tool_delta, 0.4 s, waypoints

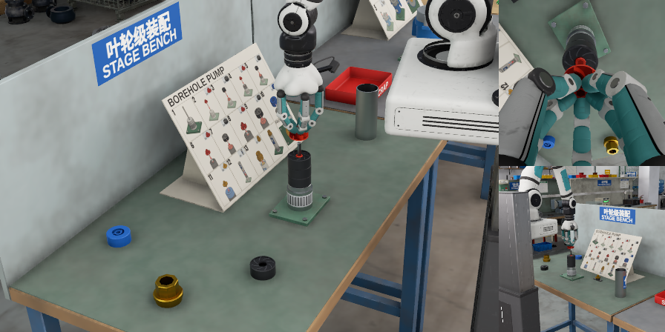R 77 729 1474, 0 100 0, -37 0 -93, 10, tips 0 -15 147, 13 -4 147, 7 10 147, -7 10 146, -13 -4 147. Base. Camera 951, -2 49 87, 100 5 0

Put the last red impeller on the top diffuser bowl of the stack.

R500499512500500501490t500512493i485505490m488488490r508487491l515505490 B500500500
